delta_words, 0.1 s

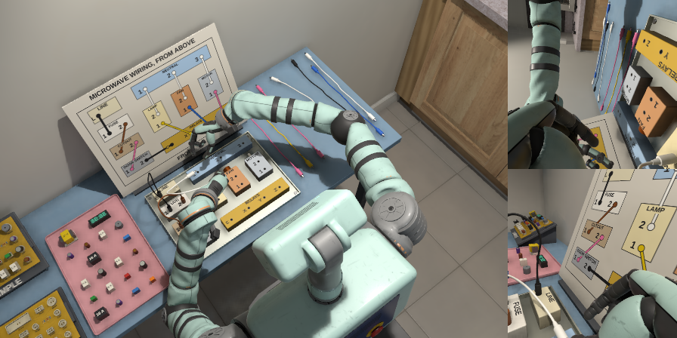R -232 1185 694, -26 76 -59, -94 -6 33, 11, tips 13 23 104, 13 56 106, 6 37 62. L -186 1141 575, -37 77 51, -67 16 -73, 19, tips 13 -17 104, 13 -62 105, 5 -36 62. Base. Camera 1289, -6 88 47, 100 6 0

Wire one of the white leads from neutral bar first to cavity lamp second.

R right 1 up 2 tipaway 0 open 1t500500500i500501500m500500500 L left 3 up 8 tipnear 2 ccw 6 tipright 2 close 1t500500500i500501500m500500500
